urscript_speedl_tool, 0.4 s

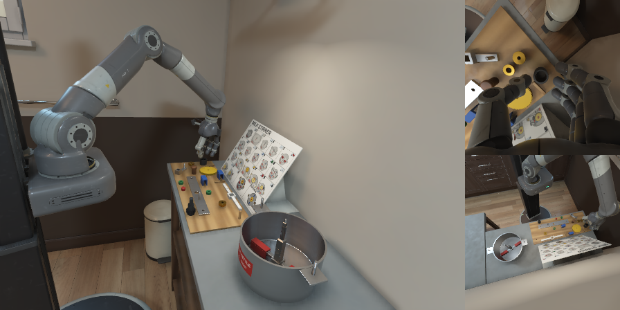R -105 452 1190, -14 98 10, 44 -3 90, 42, tips 0 -34 176, 30 32 178, 0 31 178, -30 32 178. Camera 525, 3 36 93, 100 -9 0

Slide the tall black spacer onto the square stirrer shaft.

speedl(in_tool([-0.001, 0.000, 0.010, 0.00, 0.00, 0.00]), a=5)
rq_move(185)
set_thumb([0.000, 0.000, 0.000])
set_index([0.000, 0.000, 0.000])
set_middle([0.000, 0.000, 0.000])
set_ring([0.000, 0.000, 0.000])
